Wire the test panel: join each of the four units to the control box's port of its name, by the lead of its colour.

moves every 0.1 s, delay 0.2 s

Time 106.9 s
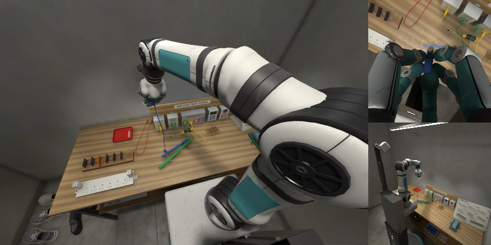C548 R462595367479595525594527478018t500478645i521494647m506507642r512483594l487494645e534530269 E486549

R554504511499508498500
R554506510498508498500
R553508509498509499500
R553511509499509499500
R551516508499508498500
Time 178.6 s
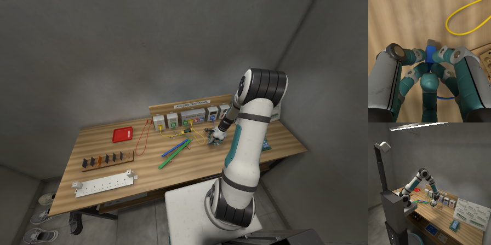C549 R547696377479598497578518559019t500478646i519494646m506507644r512483593l491497645e547550325 E486549

R491494516508524496500
R492497517509524497500
R493498517511524498500
R494499517512524499500
R495500517513523500500
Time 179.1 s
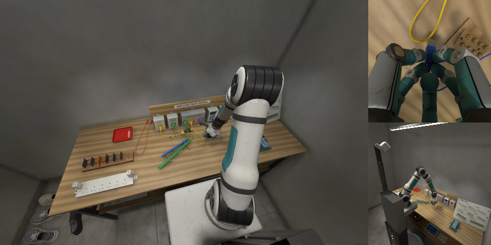C549 R543693387492598519598504520019t500478646i519494646m506507644r512483593l491497645e540546321 E486549

R496501517514522501500
R497502517515522501500
R496504519516521502500
R496505520518519504500
R495506522520515505500
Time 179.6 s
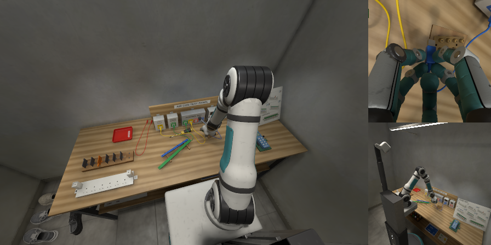C549 R541694397506590543598504478019t500478646i519494646m506507644r512483593l491497645e535547322 E486549

R496508523521512506500
R496510523522507507500
R496512522521502507500
R496513521517499505500
R497514519511498503500
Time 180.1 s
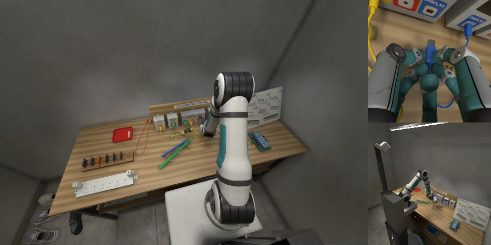C549 R539698411510569572589526463019t500478646i519494646m506507644r512483593l491497645e532556333 E486549

R497513516506498502500
R498511512
R499506506
R500501501
hold
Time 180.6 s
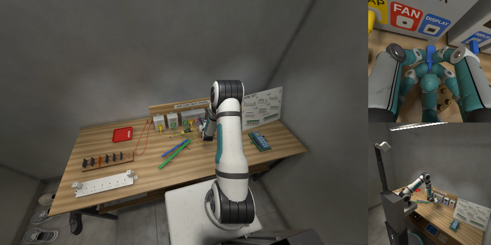C549 R537705420505559581588535469019t500478646i519494646m506507644r512483593l491497645e533569343 E486549

hold
R501499503497500500500
R501498507495499501500
R501498509495499502500
R501498507495499501500
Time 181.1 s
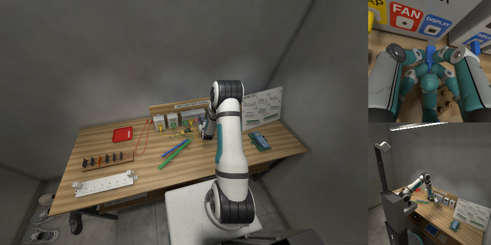C549 R537705421505561579588534468019t500478646i519494646m506507644r512483593l491497645e533569344 E486549

R500498505
R499498505
R499499504
R499499503
R500499502
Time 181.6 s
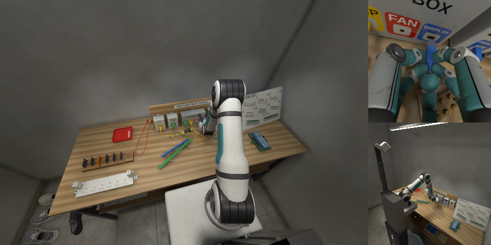C549 R536705425503565576588534467019t500478646i519494646m506507644r512483593l491497645e534568343 E486549

R500499502
R500499503
R499499503
R499499503
R499499504
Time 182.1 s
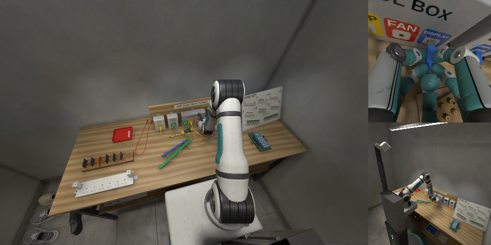C549 R536705427503565576588534467019t500478646i519494646m505508644r512483593l490497645e534568343 E486549

hold
hold
R500499502
hold
hold
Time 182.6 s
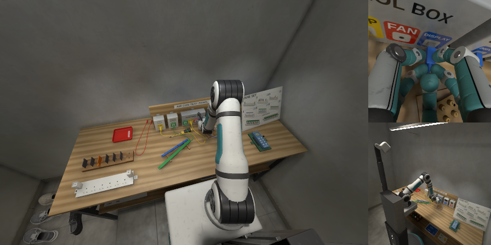C549 R536705428503565576588534467020t500478646i519494646m504509644r512483593l490498645e533569344 E486549

R500498503
R499497505
R499497507
R499496508
R498496509
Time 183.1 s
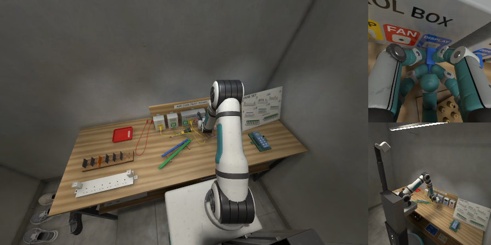C549 R535704429503565576588534467020t500478646i519494646m503510644r512483593l489499645e533569344 E486549

R497496510
R497497511
R498497511l512500493
R498497509m498489494
Rm498489495l513499494
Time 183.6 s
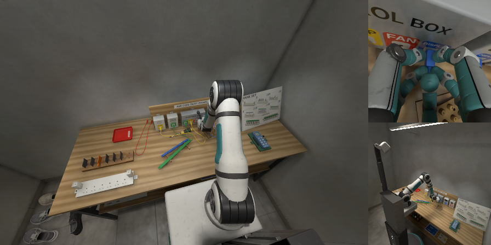C548 R535704431504566575588533467021t500478646i519494646m501512644r512483593l487502645e532569344 E486549

Rm498492496l513500493
Rl513500494
R499497507
R500498503
R502499498
R503499494
R503499491m496493496l512502494
Rl510504494
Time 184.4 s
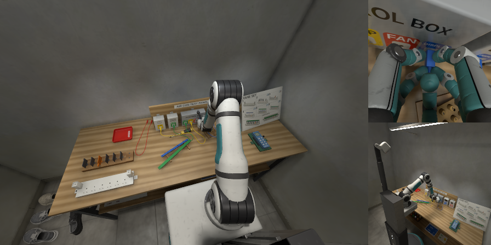C549 R535704430503566575588533467021t500478646i519494646m502512644r512483593l487501645e533569344 E486549

R502498495m494496496
Rl506506495
Rm496496497
Rm498496498l506506495
hold
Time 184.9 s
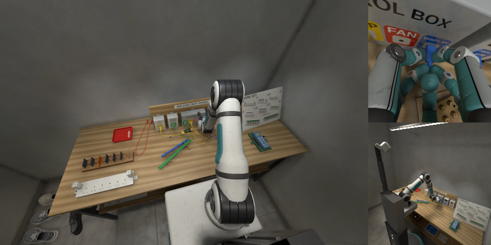C549 R536704428503565576588534468020t500478646i519494646m502509643r512483593l491499644e533568343 E486549

hold
R501500500
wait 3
Rm498496498l505504496
R501499499m502502501l500498502
Rm506506502l494495504
Rm507506503l491493505
Rm505504502l490491505
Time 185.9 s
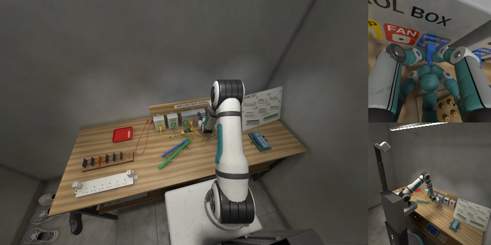C549 R536704428503565576588534467019t500478646i519494646m502509643r512483593l493501643e533568343 E486549

Rm502500501l494496502
Rl499501500
R500499499m500498501l502503499
hold
Rl502501499
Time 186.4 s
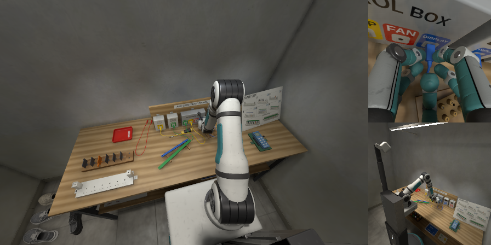C549 R536704428503565576588534467024t500478646i519494646m508513646r512483593l484493648e533568343 E486549

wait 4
R500499499
hold
hold
R501488495
R503477489
R505467481
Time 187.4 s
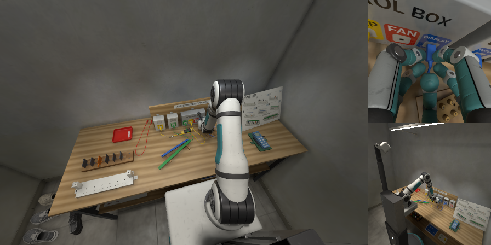C549 R535704428503565576588534467023t500478646i519494646m508512647r512483593l486495647e533568343 E486549

R504464474500501501500
R494463469500502502500
R481466466500503503500
R466474469500503503500
R455481474500503503500
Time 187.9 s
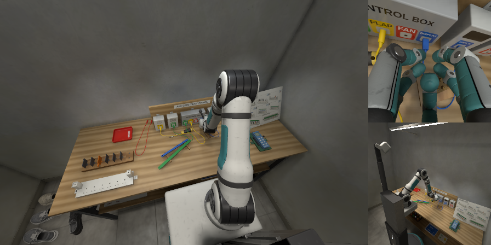C549 R534686415503565576587536466023t500478646i519494646m508512647r512483593l486495647e533553330 E486549

R449487478500503503500
R447490479500504504500
R447491480500504505500
R446492481500504505500
R446493482500504504500
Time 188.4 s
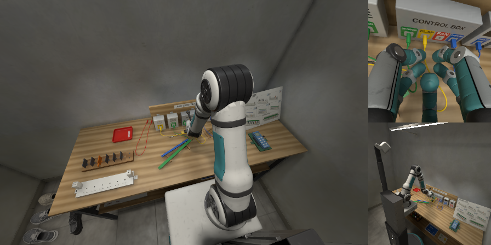C549 R509677403504565576582541460023t500478646i519494646m508512647r512483593l486495647e520544316 E486549

R446494483500504504500
R446494484500505505500
R446495484500505506500
R446496484500504505500
R446497484500504505500
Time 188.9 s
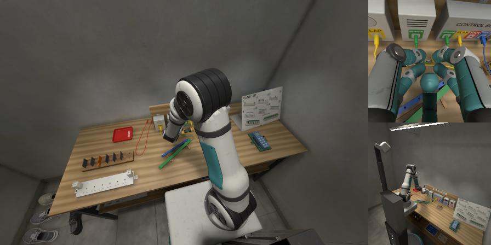C549 R479674394506565576575548454023t500478646i519494646m508512647r512483593l486495647e506543309 E486549

R446497485500505505500
R446498486500505505500
R445499487500504505500
R445501489500504505500
R444503494500504504500
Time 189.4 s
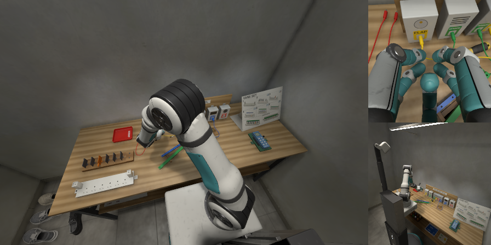C548 R448673387506565575566554448023t500478646i519494646m508512647r512483593l486495647e492548304 E486549

R446506501501503504500
R452511513501503504500
R461516525500503504500
R474520534500502504500
R485521537500502503500
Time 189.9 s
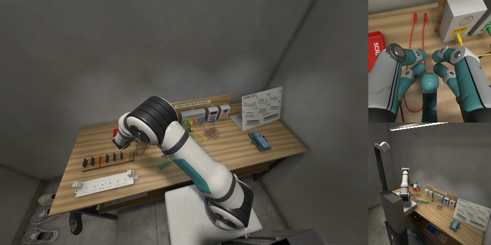C548 R420678389507565575558559443023t500478646i519494646m508512647r512483593l486495647e476560305 E486549

R493521534
R498520529501501502500
R501517524
R503513518
R503507510
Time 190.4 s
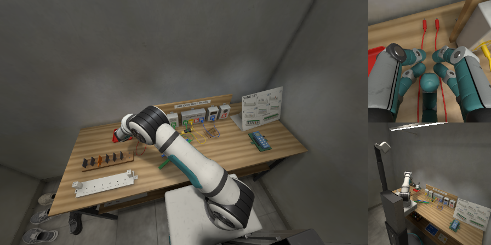C549 R413690406508566575554561441023t500478646i519494646m508512647r512483593l486495647e469577315 E486549

hold
hold
hold
R501499499
R501500501
R500504509
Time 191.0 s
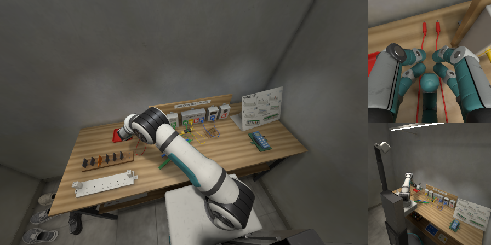C549 R414693410507565575554561442023t500478646i519494646m508512647r512483593l486495647e469581319 E486549

R500510518
R500515526
R500517530
R500519531
R499520530500499501500
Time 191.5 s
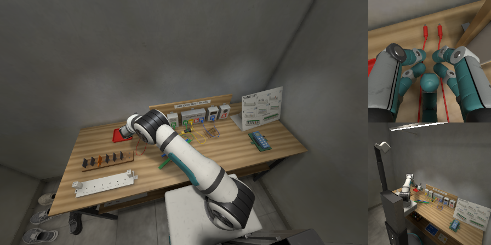C549 R413697417508565575554561442023t500478646i519494646m508512647r512483593l486495647e468588322 E486549

R500520529
R500519526
R501518521500500500500
R501516516
R501513512
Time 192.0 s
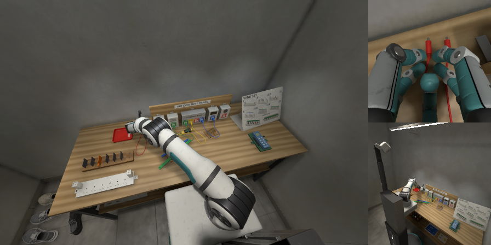C549 R413708434507566575553561441023t500478646i519494646m508512647r512483593l486495647e469607330 E486549

R501510507
R501504503
Rl500501500
R502500499l499501501
Rm499502501l498502501
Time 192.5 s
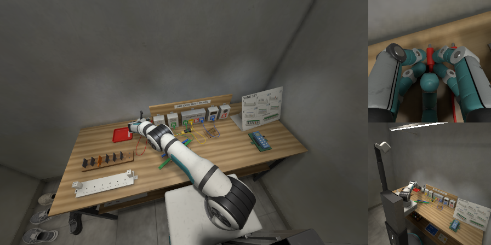C549 R412715440507566575554561441022t500478646i519494646m509511646r512483593l487495646e470619332 E486549

Rm494494498l508505497
Rm490489491l513506491
Rm492490492l512505492
Rm494495494l507504495
Rl505505496
Rm493497496
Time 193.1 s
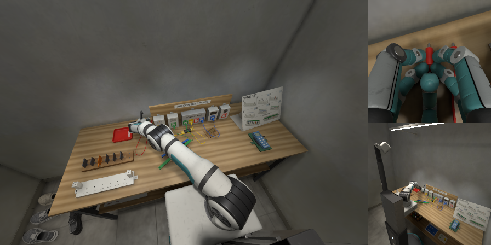C549 R413716440507566575554561441019t500478646i519494646m506506644r512483593l492496644e470619332 E486549

Rl505504497
hold
hold
hold
hold
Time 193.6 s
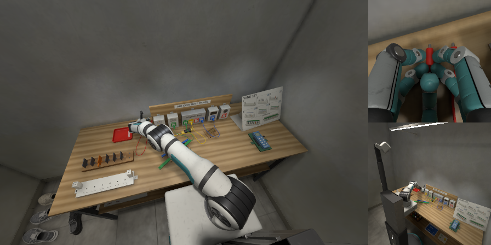C549 R413715440507566575554561441019t500478646i519494646m506508644r512483593l491497644e470619332 E486549

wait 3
R502498499m492489491l514504491
hold
Rl513504491
Rm490491491l510506492
Rm489492492l509507493
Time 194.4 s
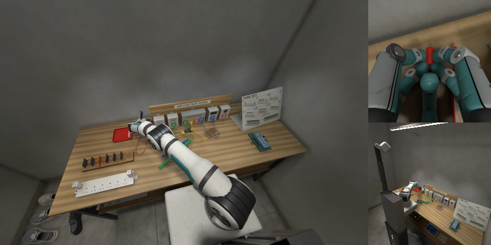C549 R413715440507566575554561441019t500478646i519494646m507505644r512483593l494496644e470619332 E486549

hold
hold
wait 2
R501484499
R501468499
R501454499
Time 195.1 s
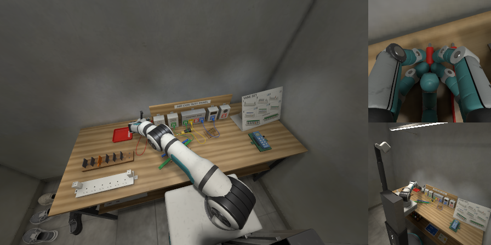C549 R413715440507566575554561441019t500478646i519494646m507506644r512483593l493496644e470619332 E486549

R503448498
R502438497
R502433496
R502430496
R502430496
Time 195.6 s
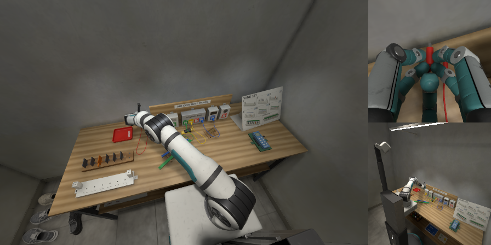C549 R413691439507566575554561442019t500478646i519494646m507506644r512483593l493496644e472598330 E486549

R502430496
R502430496
R503430496500501501500
R502430497501502502500
R502430496502504503500
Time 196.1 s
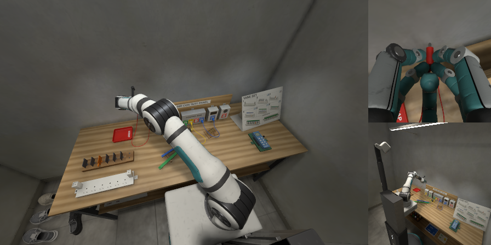C549 R413654438507566575554561442019t500478646i519494646m507506644r512483593l493496644e477575324 E486549

R502430496503505505500
R502430496504506507500
R503430496503506508500
R503430496503505509500
R503430496503505510500
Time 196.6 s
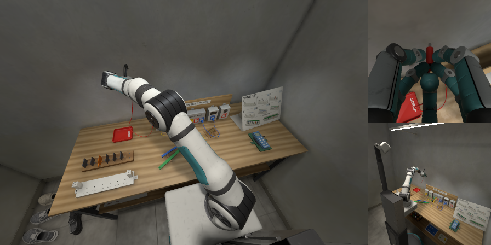C549 R413617436507563577544567441019t500478646i519494646m507506644r512483593l493496644e483563318 E486549

R503430496502504511500
R502431496502504512500
R503430496503503513500
R503431495503502514500
R505431494504501514500
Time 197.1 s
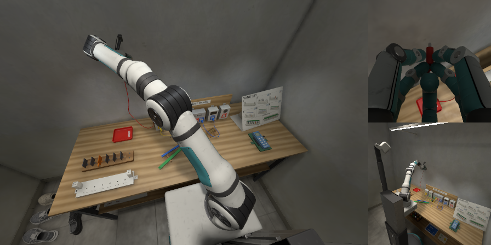C549 R414579434502561580525577441019t500478646i519494646m507506644r512483593l493496644e486558315 E486549

R506432492504501514500
R511434485503500512500
R515440477502498509500
R521453470500498504500
R524467465498498500500
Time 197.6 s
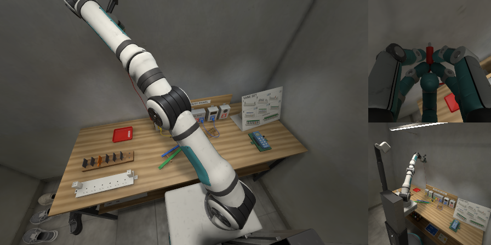C549 R415543430489555583504584445019t500478646i519494646m507506644r512483593l493496644e486559316 E486549

R525478463497498498500
R529487461496497496500
R533494458494497495500
R540497456494498494500
R548499456494499493500
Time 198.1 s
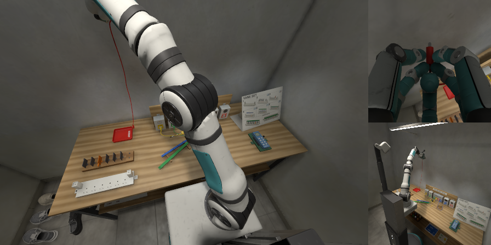C549 R427526412485557581506582443019t500478646i519494646m507506644r512483593l493496644e500542301 E486549

R557501462495501493500
R563502470495503494500
R566503480495506494500
R567504488496508495500
R568504494496510495500
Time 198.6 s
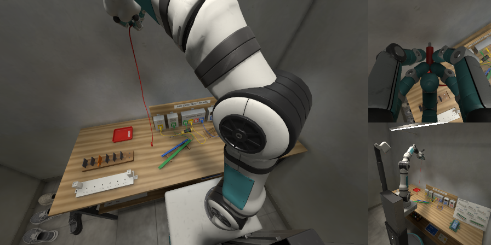C548 R453527392492566575515575436019t500478646i519494646m507506644r512483593l493496644e523531280 E486549

R569504498496511495500
R569504500497511495500
R569504500498512496500
R569504500498513496500
R569504500498514496500
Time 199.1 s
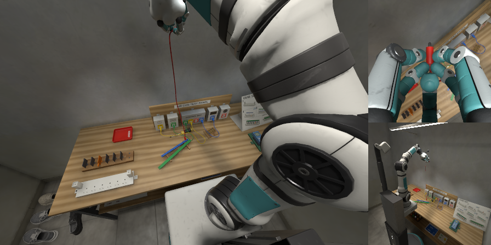C548 R489530388510570570509570429019t500478646i519494646m507506644r512483593l493496644e534530268 E486549

R569507500497514496500
R568512499496514495500
R565519497495513494500
R561528494492512493500
R553539491489510492500
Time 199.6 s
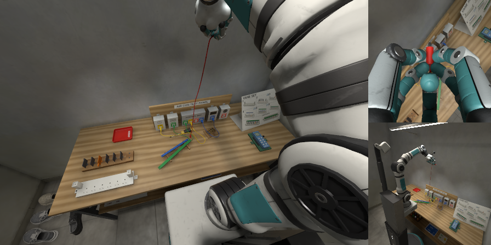C548 R526534386531573562496566425019t500478646i519494646m507506644r512483593l493496644e536531260 E486549

R542550489487507491500
R535556489485504490500
R531559489484502489500
R530561489484501489500
R530561490484499490500
